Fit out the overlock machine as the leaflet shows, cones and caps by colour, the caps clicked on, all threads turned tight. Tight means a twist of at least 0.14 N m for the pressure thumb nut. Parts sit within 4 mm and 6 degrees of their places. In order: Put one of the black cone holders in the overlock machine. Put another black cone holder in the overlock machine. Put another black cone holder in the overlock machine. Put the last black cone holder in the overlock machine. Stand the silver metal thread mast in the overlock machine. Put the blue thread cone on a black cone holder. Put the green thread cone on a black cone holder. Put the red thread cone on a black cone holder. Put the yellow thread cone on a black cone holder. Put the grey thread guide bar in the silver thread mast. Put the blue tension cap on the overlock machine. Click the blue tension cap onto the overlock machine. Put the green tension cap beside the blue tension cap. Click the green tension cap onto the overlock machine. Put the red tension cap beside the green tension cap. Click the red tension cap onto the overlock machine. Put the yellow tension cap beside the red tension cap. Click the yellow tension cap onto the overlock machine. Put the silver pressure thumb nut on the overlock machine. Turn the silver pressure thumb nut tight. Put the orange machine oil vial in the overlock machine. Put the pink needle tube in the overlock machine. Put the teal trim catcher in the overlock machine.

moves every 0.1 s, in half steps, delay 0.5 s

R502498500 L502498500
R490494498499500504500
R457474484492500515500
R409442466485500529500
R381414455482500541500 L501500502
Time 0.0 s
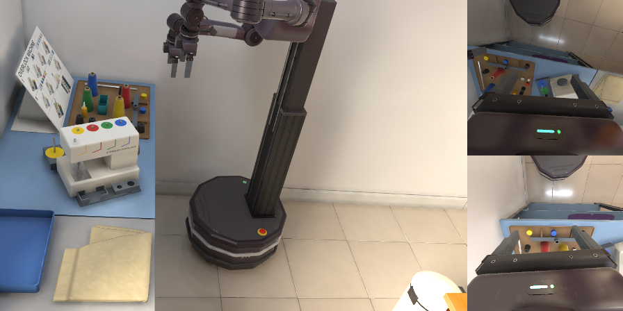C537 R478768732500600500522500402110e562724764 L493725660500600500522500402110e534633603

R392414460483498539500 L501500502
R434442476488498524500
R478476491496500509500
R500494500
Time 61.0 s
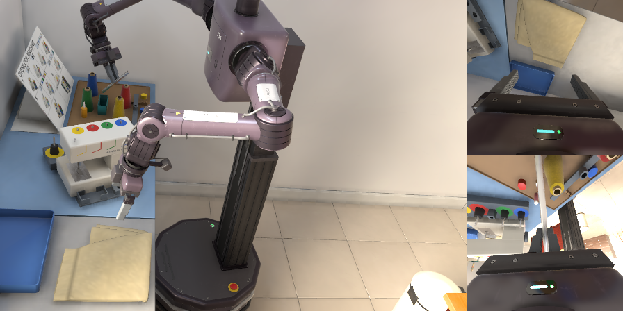C537 R425769688546577456569500572011e457672722 L461743494474597503527510404110e552662491

R481490424476526488500
R479490425476526490500
R476490428476526490500
R475490430475526492500
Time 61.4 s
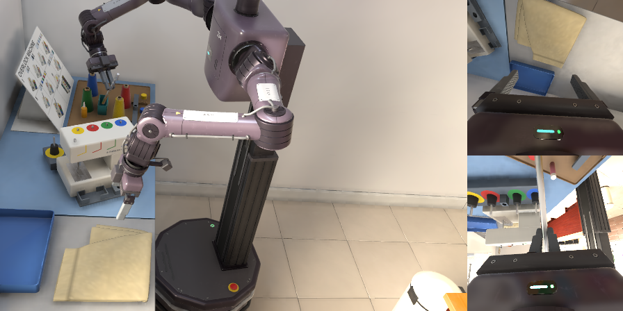C537 R423767670545563437582500557011e456677720 L461743494474597503527510404110e552662491

R472494430475528494500
R471500431477526494500
R474506445481522495500
R478508456482518498500
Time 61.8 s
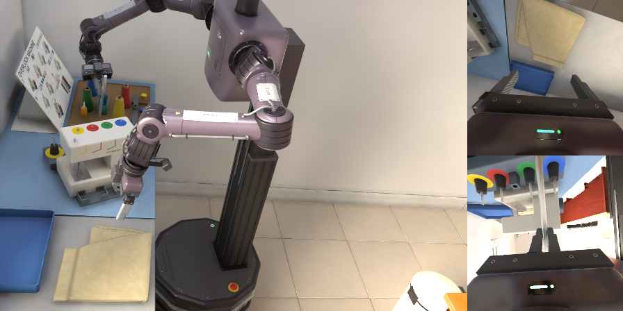C537 R418765653536546419591500541011e458686720 L461743494474597503527510404110e552662491

R485508470488514499500
R490506481492510500500
R496502491
hold
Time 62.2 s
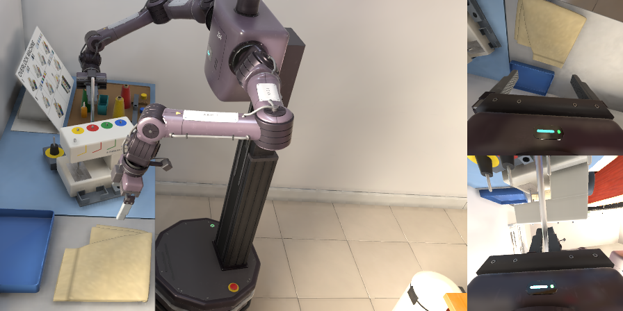C537 R412764638522528406597500522011e463698719 L461743494474597503527510404110e552662491

hold
hold
hold
R503500503
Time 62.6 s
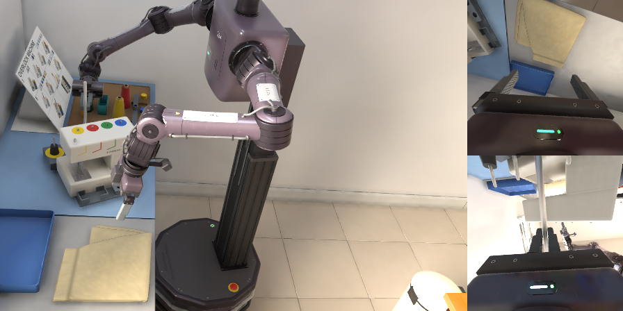C537 R407766630511517402599500512011e465706715 L461743494474597503527510404110e552662491

R505504503
R507508504
R506510501
R504510501
R502508500
R502508500
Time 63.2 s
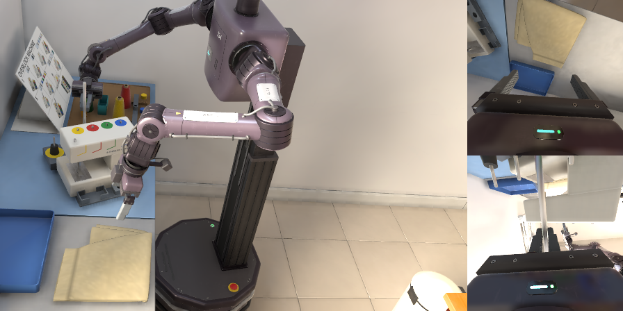C537 R407767630511518402599500511011e465706715 L461743494474597503527510404110e552662491

R503508503
R503508503
hold
R502500500
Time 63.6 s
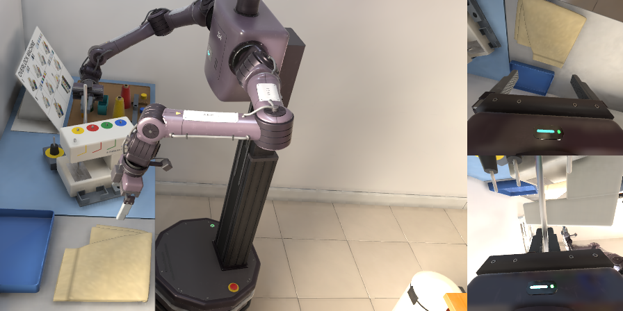C537 R408769630511517402599500512011e465707714 L461743494474597503527510404110e552662491

hold
hold
hold
hold
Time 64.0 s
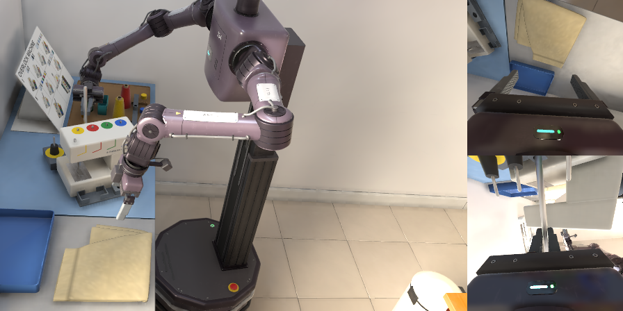C537 R408771630511517402599500512011e464707713 L461743494474597503527510404110e552662491

hold
R503500503
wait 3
R502510500500500500509
R502520500
R502522500
R502518500
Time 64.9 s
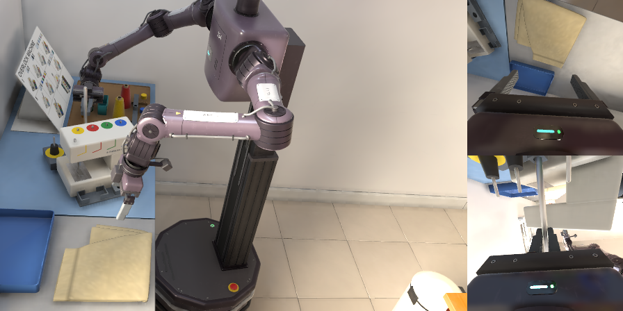C537 R408771631511517402599500511011e464707713 L461743494474597503527510404110e552662491

R502514500
R502508500500500500509
R504504501
R503502503
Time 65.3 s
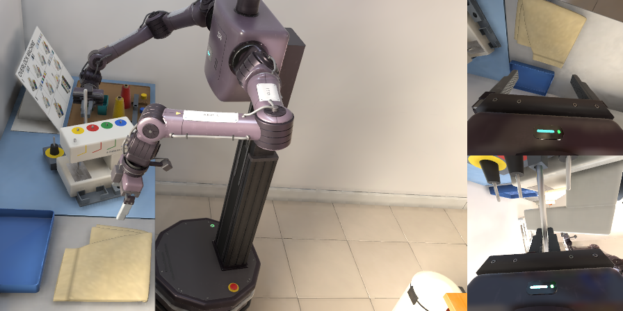C537 R408774631511517402599500512011e464708711 L461743494474597503527510404110e552662491

hold
R502500500498500501510
R502498500498500501504
R502498500500500500500
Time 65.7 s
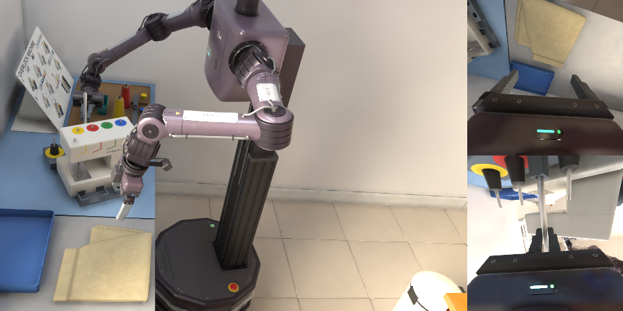C537 R408778630511518402599500512011e462709708 L461743494474597503527510404110e552662491

hold
hold
hold
hold
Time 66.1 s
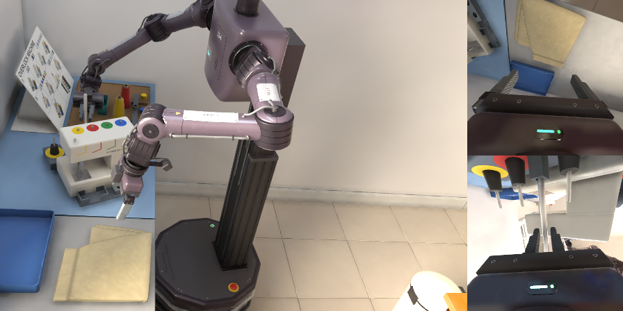C537 R408778630511517402599501512021e462709707 L461743494474597503527510404110e552662491

hold
hold
hold
hold
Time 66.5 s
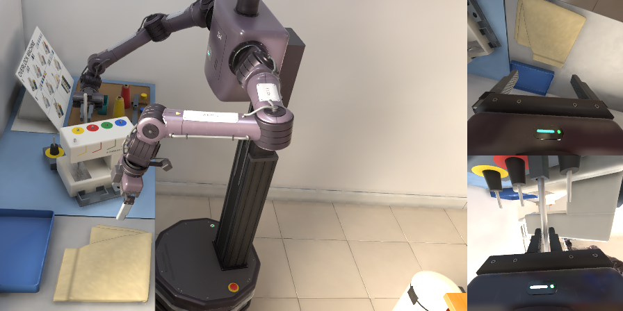C537 R408778630511517402599500512015e462709707 L461743494474597503527510404110e552662491

hold
hold
hold
R504498501500500500514
hold
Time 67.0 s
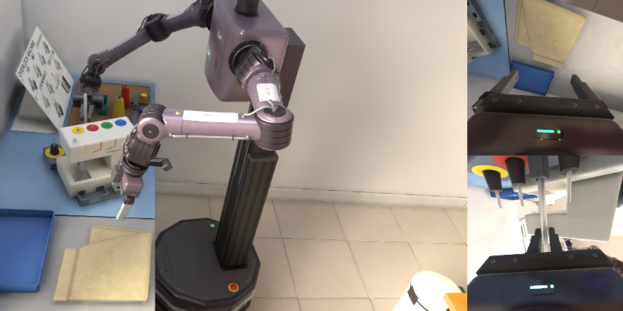C537 R408778630511517402599500512015e462709707 L461743494474597503527510404110e552662491

hold
R501498502
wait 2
R503498505
R500494516
R498492533
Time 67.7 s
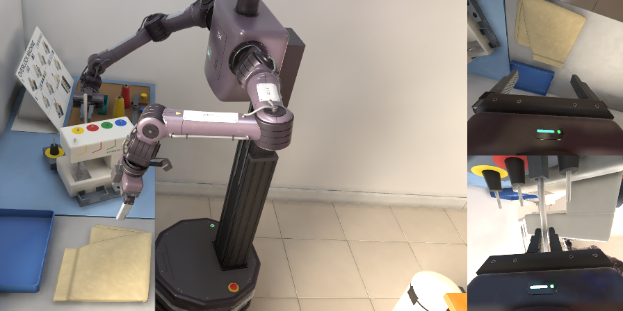C537 R408778630511517402599500512015e462709707 L461743494474597503527510404110e552662491

R496490550
R498490559500502500500
R506488553506506501500
R518486543512512501500
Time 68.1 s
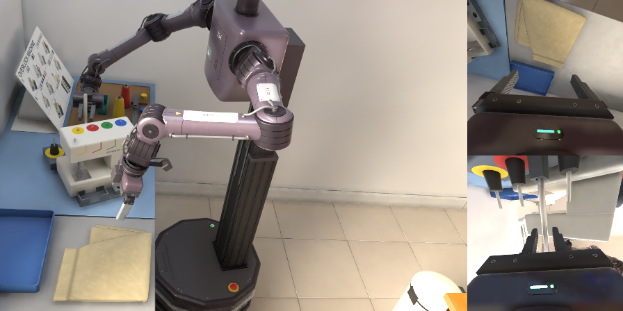C537 R408778631511517402599500512029e462709707 L461743494474597503527510404110e552662491

R525482557518518500500
R528480574523524499500
R521486585525526500500
R512494587525526500526e555444564
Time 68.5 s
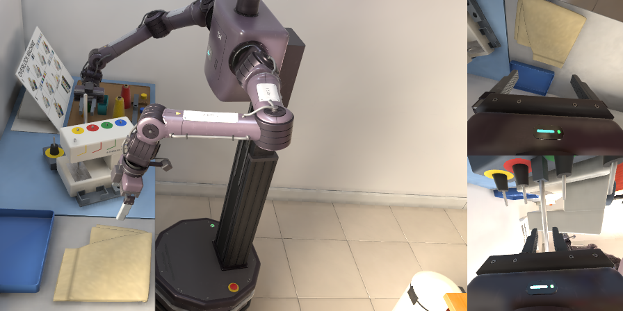C537 R407776640511517402599500511029e463707711 L461743494474597503527510404110e552662491

R502504585525526498500e538442548
R494510585526526496500
R486514587526526494500
R481516590524526493500
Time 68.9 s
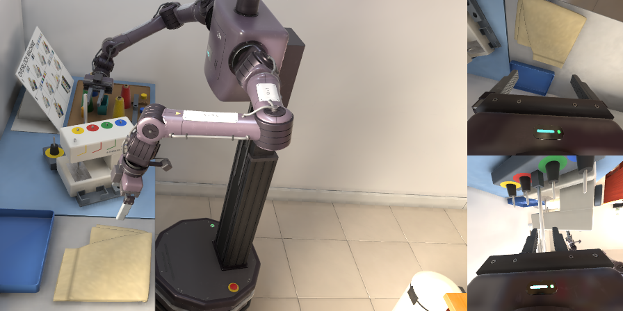C537 R412773656495533406600500495029e482699734 L461743494474597503527510404110e552662491

R475516589525526491500
R471516586525526490500
R468514585525526490500
R468514585523526489500
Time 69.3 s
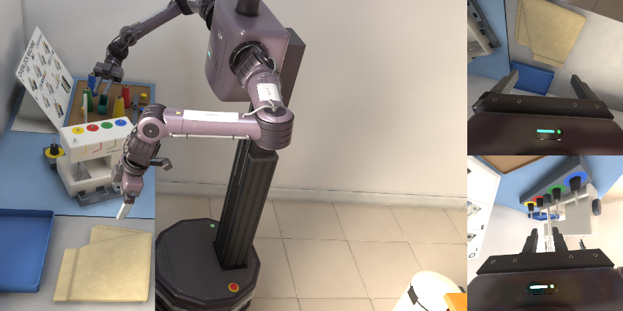C537 R412774672480549415597500478029e488689741 L461743494474597503527510404110e551662491

R466514584522526487500
R466514584522526485500
R466512582522526485500
R470512583522526485500
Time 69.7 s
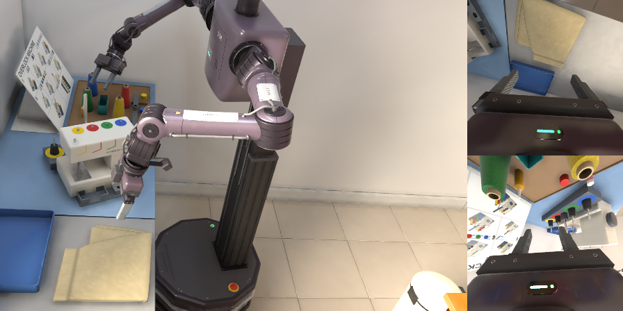C537 R406778692469566431591500459055e490682743 L461743494474597503527510404110e552662491

R472514584521526482500
R477512581519526482500
R484510568516522485500
R491508555513516489500
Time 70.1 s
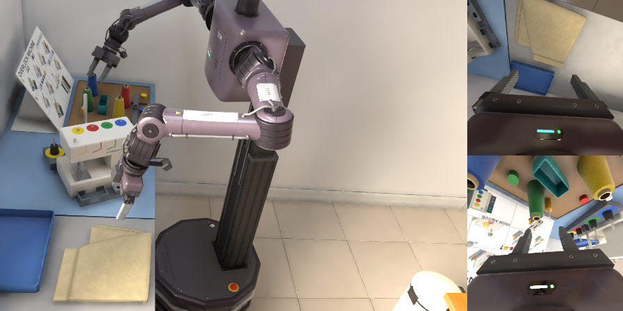C537 R397781713465581453579499439055e487685742 L461743494474597503527510404110e552662491

R497504540508512492500
R500500525506508493500
R502498511
hold
